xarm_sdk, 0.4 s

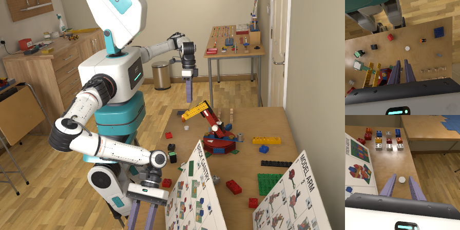R 271 -628 845, -18 -68 -71, -97 25 0, 44. L 350 162 985, -5 -5 -100, 4 100 -5, 14. Base. Camera 589 -1322 1607, -20 88 -42, 98 17 -10
right.set_servo_cartesian([270.9, -628.3, 845.1, 179.6, -44.7, -104.5])
right.set_gripper_position(295)
left.set_servo_cartesian([349.9, 162.0, 984.9, -176.9, -2.8, 177.5])
left.set_gripper_position(93)
base.move(0.0, 0.0, 0.0)

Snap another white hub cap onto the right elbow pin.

right.set_servo_cartesian([269.8, -633.2, 833.9, 179.7, -44.6, -104.3])
left.set_servo_cartesian([349.9, 162.0, 984.8, -176.9, -2.8, 177.5])
base.move(0.0, 0.1, 0.0)
